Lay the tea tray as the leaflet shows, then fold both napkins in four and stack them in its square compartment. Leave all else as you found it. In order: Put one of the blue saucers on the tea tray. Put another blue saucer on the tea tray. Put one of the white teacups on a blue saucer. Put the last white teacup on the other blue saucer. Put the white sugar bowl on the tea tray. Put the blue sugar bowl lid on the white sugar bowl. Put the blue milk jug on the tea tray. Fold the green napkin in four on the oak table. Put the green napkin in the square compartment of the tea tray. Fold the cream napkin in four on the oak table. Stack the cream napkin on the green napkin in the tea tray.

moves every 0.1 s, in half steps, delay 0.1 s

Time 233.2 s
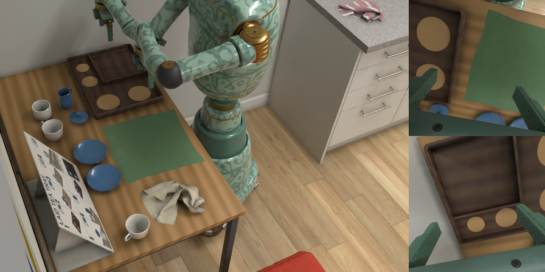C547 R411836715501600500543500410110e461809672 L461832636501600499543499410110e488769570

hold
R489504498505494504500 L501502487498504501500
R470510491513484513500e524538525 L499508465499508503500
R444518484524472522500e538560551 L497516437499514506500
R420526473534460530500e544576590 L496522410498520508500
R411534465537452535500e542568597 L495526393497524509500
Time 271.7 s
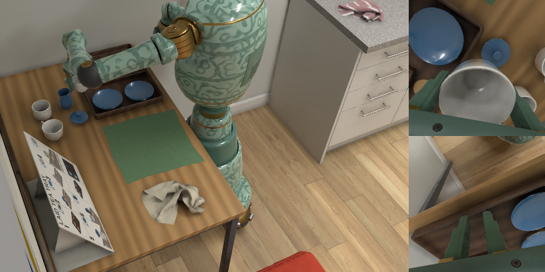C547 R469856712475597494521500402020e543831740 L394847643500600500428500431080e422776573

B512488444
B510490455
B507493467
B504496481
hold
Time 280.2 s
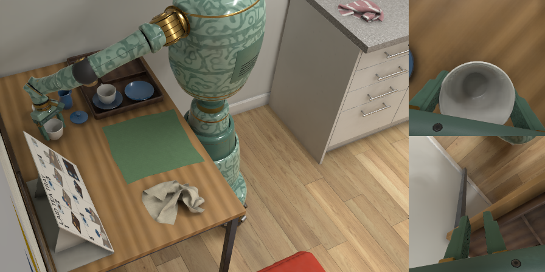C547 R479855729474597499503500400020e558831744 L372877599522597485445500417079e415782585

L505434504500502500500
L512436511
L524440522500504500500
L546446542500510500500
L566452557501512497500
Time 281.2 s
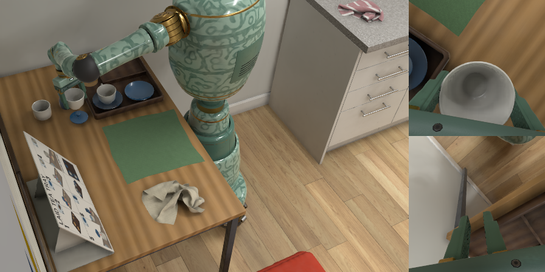C547 R479855729474597499503500400020e558831744 L395853620518597482432499426079e419769573

L588500577502516499500
L587500575500516500500
L587500575499514498500
L588500577501514497500
L587500575502516499500
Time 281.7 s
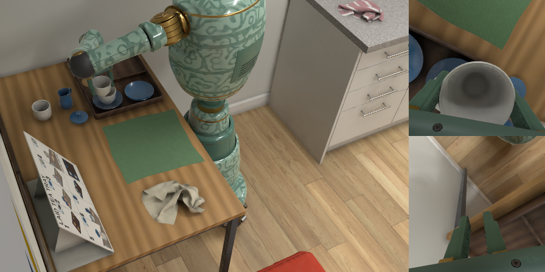C547 R479855729474597499503500400020e559830744 L419853640516597479422499437079e413774584

L586506573500516500500
L585514571500516500500
L581524569502514499500
L575532564502512499500
L556530549502510499500
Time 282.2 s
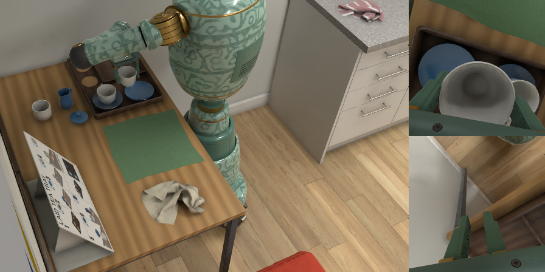C547 R479855730474597499503500400020e558830744 L442856660512597477414499450079e408785609

L539520534502508499500
L520510516
hold
hold
L500498500
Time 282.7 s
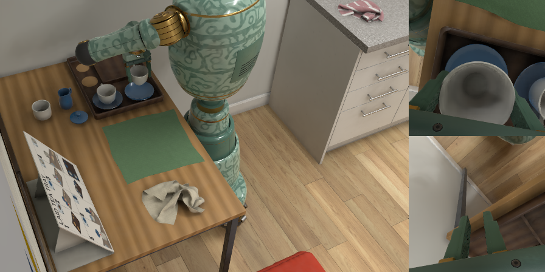C547 R479855729474597499503500400020e559830744 L451861668512597477411500455079e410790620

L500502500
L499522496
L500544493
L502552492
L501550494
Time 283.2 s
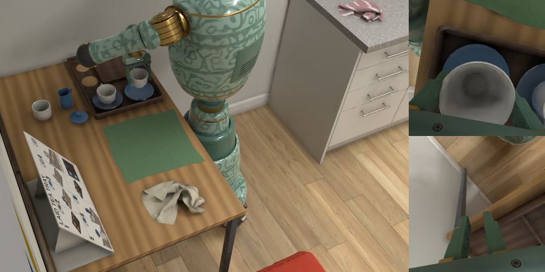C547 R479855729474597499503500400020e559830744 L451867667512597477411500455079e411793620

L500538500
L500526500500500500523
L500512500
hold
L500498500
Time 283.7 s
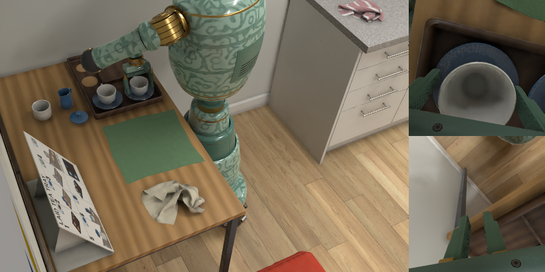C547 R479855729474597499503500400020e559830744 L451876667512596477411500455102e414798619

hold
hold
L499476503
L499452506
L499438506
L495430503500502500503
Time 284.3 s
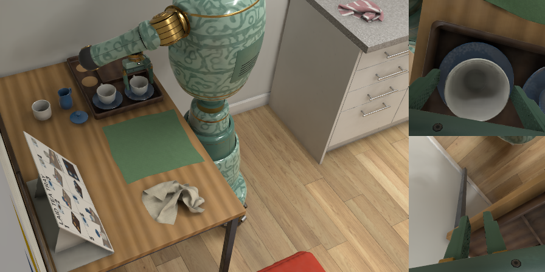C547 R479855729474597499503500400020e559830744 L451869668512597477411500455102e413795619

L476432496500506500500
L452442486498512501500
L419468471497524499500
L393494460499532498500
L385504451500534500500
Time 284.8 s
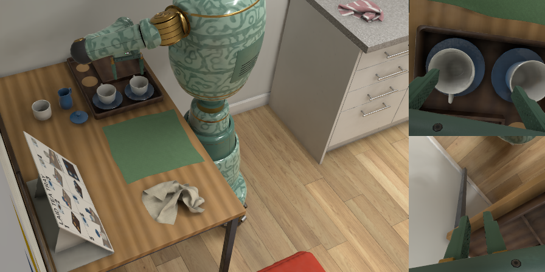C547 R479855730474597499503500400020e559830744 L437855664509597476405500468105e408784614

L382504448499534503500
L382504448499534503500
L382504448498534501500
L382504448498534501500
L382504448499536503500
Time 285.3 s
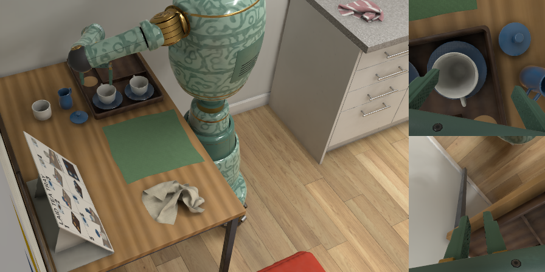C547 R479855729474597499503500400020e559830744 L405857650501597474400501499105e409779598

L382504448499536503500
L382504448499534503500
L382504448499534503500
L382504448501536502500
L385504451501534502500
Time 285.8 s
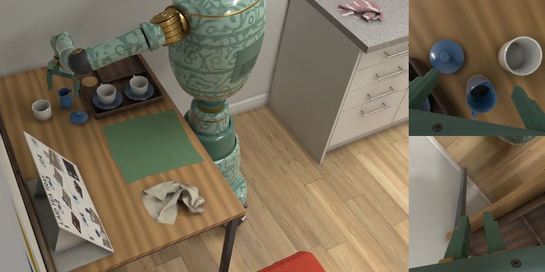C547 R479855729474597499503500400020e559830744 L373858636493597475405501532105e411778592

L391504454501532504500
L417502463501526504500
L443500475499518503500
L471500488
hold
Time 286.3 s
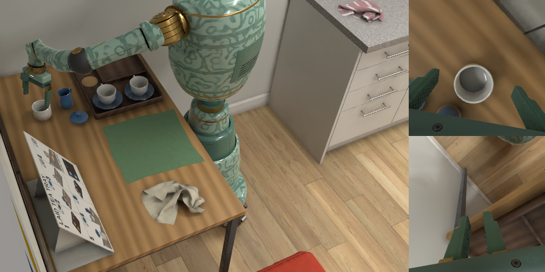C547 R479855729474597499503500400020e559830744 L350859626487597478416501553105e410780595

hold
L500500500
L501504502
L505516508
L511532514
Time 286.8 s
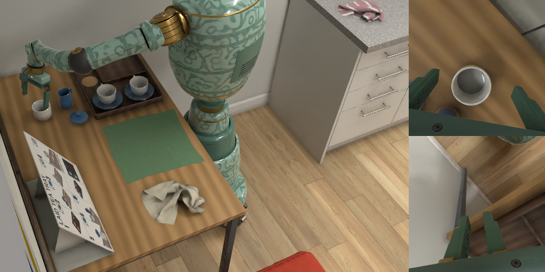C547 R479855729474597499503500400020e559830744 L350860626486597478416500553105e410780596

L515546516
L514552515
L509550506
L502544499
L498538497
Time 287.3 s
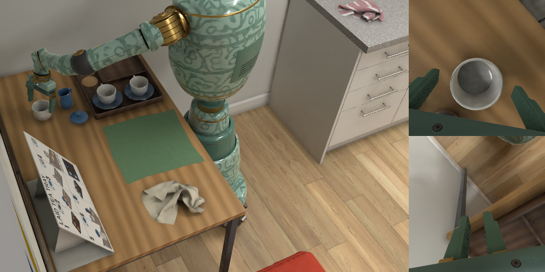C547 R479855729474597499503500400020e559830744 L352873629486597478415500553105e411786601

L498532497
L499520496
L499506498500502500460
L499500498500502500460
L500500500501500502460
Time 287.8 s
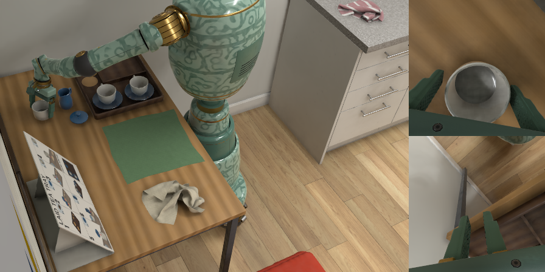C547 R479855729474597499503500400020e559830744 L352879628486597478416500554078e411790605

L502502499500500500490
L502502499500500500490
L500502500500500500490
hold
hold
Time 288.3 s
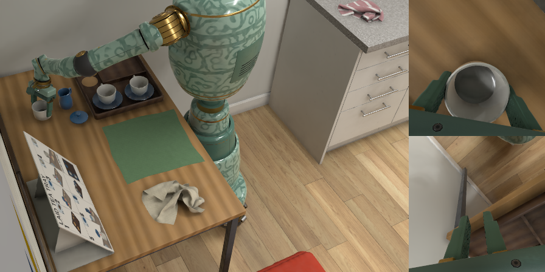C547 R479855729474597499503500400020e559830744 L352879628486597478416500554073e411790605

hold
L502478499
L502452499
L500432500
L503426505500502500500
L512426518500506500500e493460474
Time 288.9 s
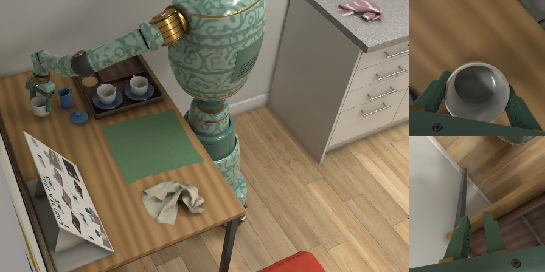C547 R479855729474597499503500400020e559830744 L352870628486597478416500554073e411786599

L522430534500512500500
L543442558499522498500
L558454579499530498500
L569472591500534500500
L575488597500536500500
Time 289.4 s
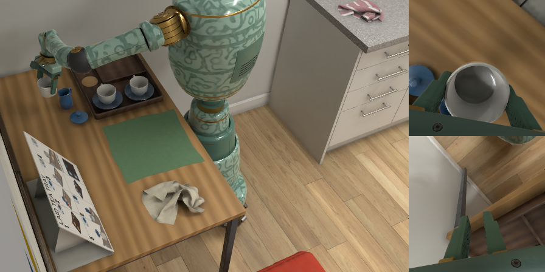C547 R479855729474597499503500400020e558831744 L361853640482596481426500567073e410778595

L578496597499538498500
L579498599501538497500
L577502596502536499500
L575506594500536500500
L572524589500534500500e498522563
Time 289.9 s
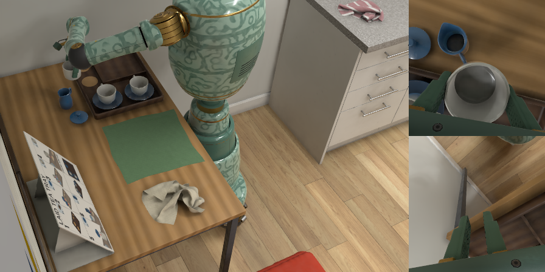C547 R479855730474597499503500400020e558831744 L381852667477597488454500589073e408782605

L566540579500530500500
L551540560500524500500
L532530539502516499500
L516516518503508501500
L506504506
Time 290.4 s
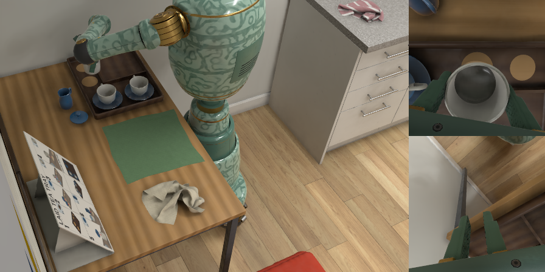C547 R479855730474597499503500400020e558831744 L397861686475597494478501597073e409789620

L501500502500500500500
L500498500
hold
hold
hold
L487512494
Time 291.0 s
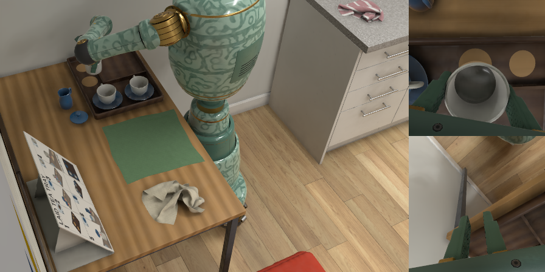C547 R479855729474597499503500400020e558831744 L397862687475597494479500598073e409789620

L475526490
L475538490
L478542493
L488540496
L498534497
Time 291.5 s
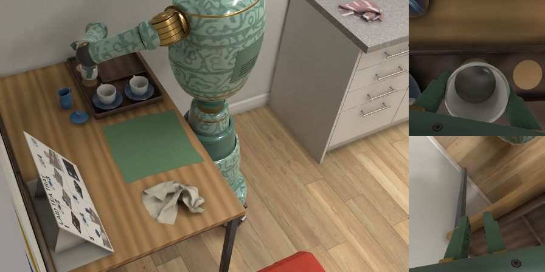C547 R479855729474597499503500400020e558831744 L392870685475597494478500598073e411793620

L502526499
L502520499500500500522
hold
hold
hold
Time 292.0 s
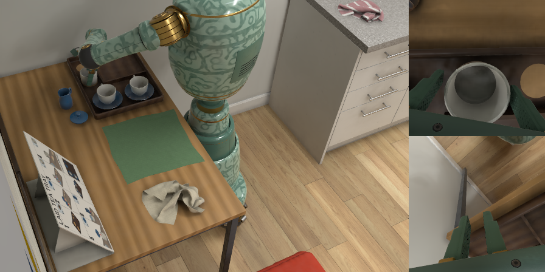C547 R479855730474597499503500400020e558831744 L392877685475597494478500598095e412796622

hold
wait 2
L503478501
L506456501
L507440500
L507432500500500500460
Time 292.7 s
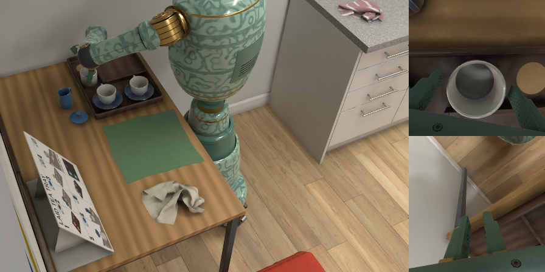C547 R479855729474597499503500400020e558831744 L392872685475597494479500598095e411794620

L502430484501500497460
L496434464501500494473
L489460428501500490500
L483486397501500487500
L480498382503500486500
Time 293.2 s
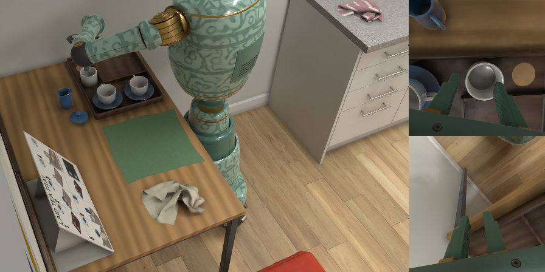C547 R479855730474597499503500400020e558831744 L392856676478597495479500598050e408785609

L482500381504500483500
L482500381504500483500
L483504382503500486500
L486516390501500487500
L487530399501500487500
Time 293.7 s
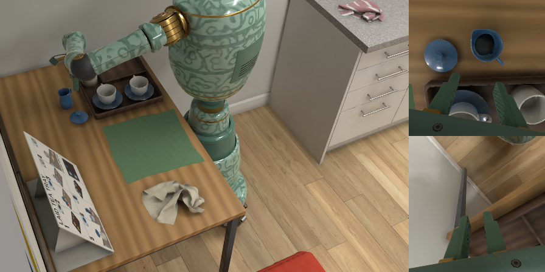C547 R479855729474597499503500400020e558831744 L387856644492600499479499598050e415776581

L489534424501500490500
L493528452501500494500
L496514476
hold
hold
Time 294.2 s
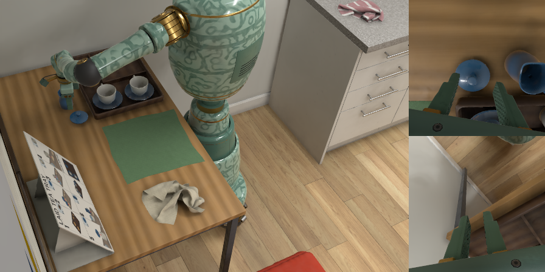C547 R479855729474597499503500400020e558831744 L384863626500600500479500598050e420774573

hold
L514510503
L528522506
L532532505
L529538505
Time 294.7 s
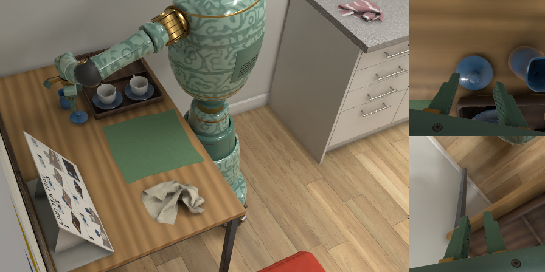C547 R479855729474597499503500400020e558831744 L388866627500600500479500598050e420774573

L518540502
L508540502
L504538499e494514516
L500530500
L500516500
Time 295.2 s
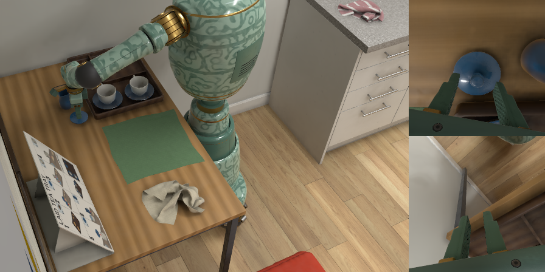C547 R479855729474597499503500400020e558831744 L391877627500600500479500598050e419779576

L502508499500500500460
L500502500500500500460
L500500500500500500468
L500500500
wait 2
L500476500
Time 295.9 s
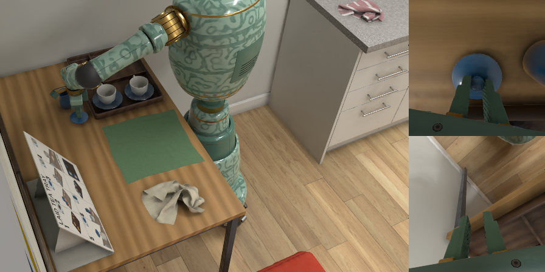C547 R479855729474597499503500400020e559830744 L391879627500600500479500598018e419780577

L500450500
L503432501
L501424504
L499422520499504498500
L498426542499508498500
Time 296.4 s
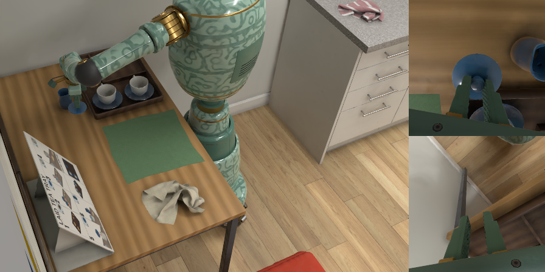C547 R479855729474597499503500400020e559830744 L391863628499600500479500598018e420773572

L500444574500514500500
L504466602500520500500
L504484617500524500500
L506494615500524500500
L508498593500518500500
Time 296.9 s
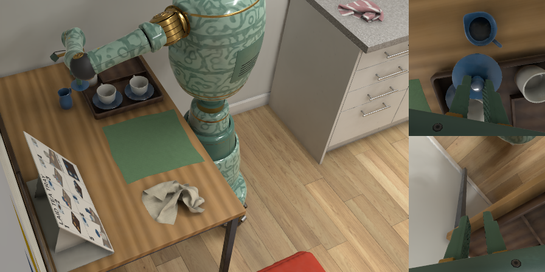C547 R479855730474597499503500400020e559830744 L392853652500600500496500600018e414777584

L505498563500512500500
L502496532503508501500
L501498509
hold
hold
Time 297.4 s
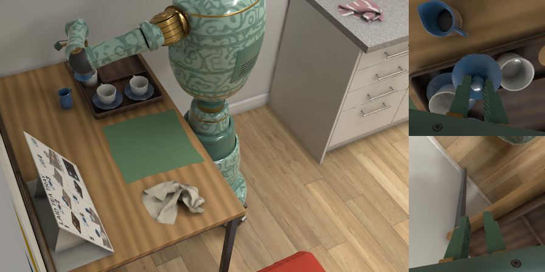C547 R479855729474597499503500400020e558830744 L392853664500600500505500600018e410781596

L502508525e493502526
L505516552
L506522572
L506528579
L506530565
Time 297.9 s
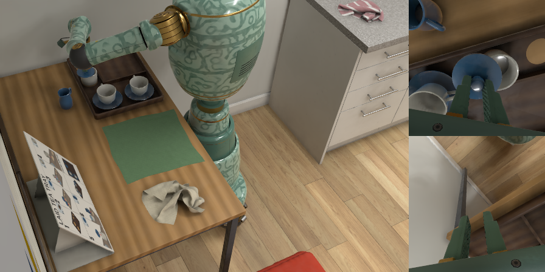C547 R479855730474597499503500400020e559830744 L393857676500600500505500600018e408783606

L505530544
L504528524
L501524509
L500514500500500500500
hold
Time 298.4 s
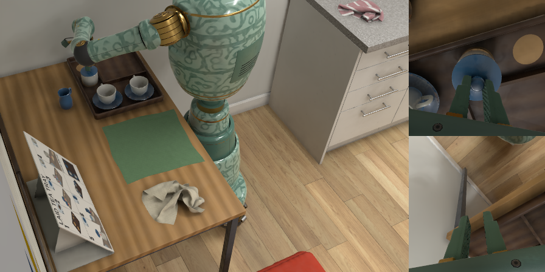C547 R479855729474597499503500400020e559830744 L394864685500600500505500600018e409789617

hold
L501500497500500500522
L500498500
L500496500
L500492500
L502474499
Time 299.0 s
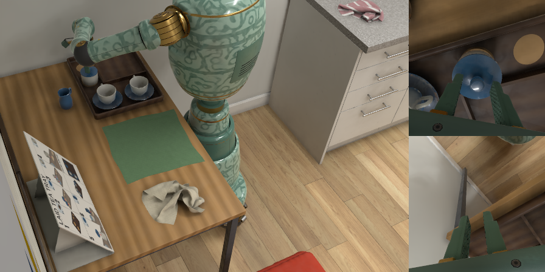C547 R479855729474597499503500400020e559830744 L394864685500600500505500600040e409789617

L502454499
L500436500
L498428497499498498540
L486438483499492496540
L471460459500484493540
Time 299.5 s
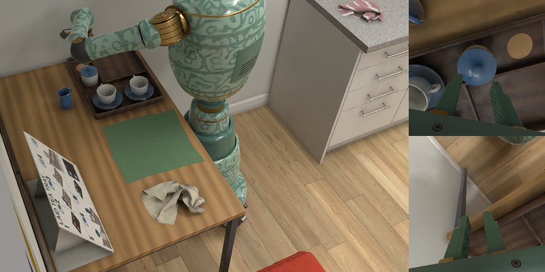C547 R479855729474597499503500400020e559830744 L394851685500600500504500600043e407783615

L454494432501476487512
L442522411502468484500
L438534402504464483500
L439534399505464482500
L442532399504464483500
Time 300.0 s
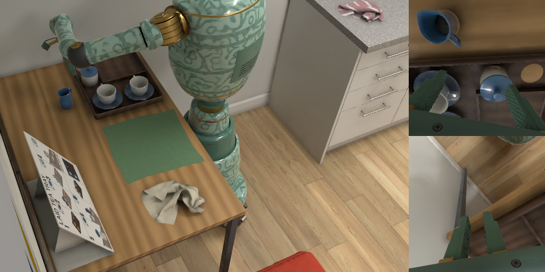C547 R479855729474597499503500400020e559830744 L381851665512599503479499598086e408780602

L443530406505466485500
L455524427504472488500
L470516450503482493500
L488508477501492497500
L497502492
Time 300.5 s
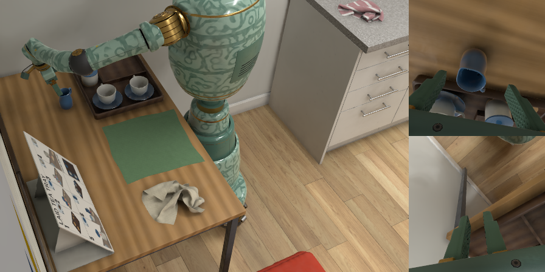C547 R479855729474597499503500400020e559830744 L367858644523597512453500588086e410782596

hold
L500498500
L503500501500498500500
L513514506500492500500
L524530511500484500500
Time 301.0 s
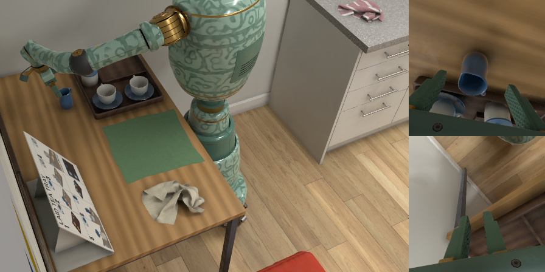C547 R479855729474597499503500400020e559830744 L367859643523597513451500587086e410782596

L531542515500480500500e507508488
L534550516501480502500
L525550513500486500500
L515544509500492500500
L512540507
